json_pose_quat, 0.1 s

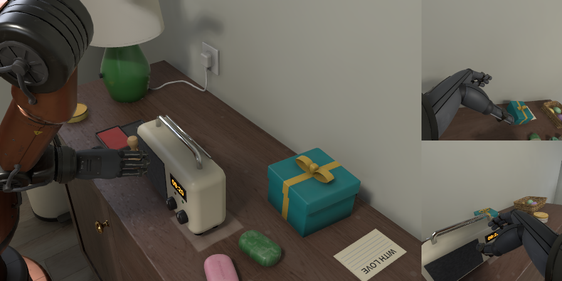R 384 -270 193, 78 38 -50, 52 -84 17, 42, tips 13 12 105, 17 66 105, 4 67 105, -10 67 102. L 586 -28 429, 7 -92 -39, -100 -8 1, 81, tips 13 10 103, 18 -89 104, 3 -89 105, -11 -90 102. Camera 140 -912 700, 45 68 -58, 83 -56 -2
{"right": {"position": [0.384, -0.270, 0.193], "rotation": [0.067, -0.820, -0.276, -0.497], "gripper": 0.042, "thumb": [0.013, 0.012, 0.105], "index": [0.017, 0.066, 0.105], "middle": [0.004, 0.067, 0.105], "ring": [-0.010, 0.067, 0.102]}, "left": {"position": [0.586, -0.028, 0.429], "rotation": [0.378, 0.614, -0.562, 0.406], "gripper": 0.081, "thumb": [0.013, 0.010, 0.103], "index": [0.018, -0.089, 0.104], "middle": [0.003, -0.089, 0.105], "ring": [-0.011, -0.090, 0.102]}}

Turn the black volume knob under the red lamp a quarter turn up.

{"right": {"position": [0.380, -0.274, 0.182], "rotation": [0.094, -0.816, -0.208, -0.532], "index": [0.017, 0.067, 0.105], "ring": [-0.011, 0.067, 0.102]}}
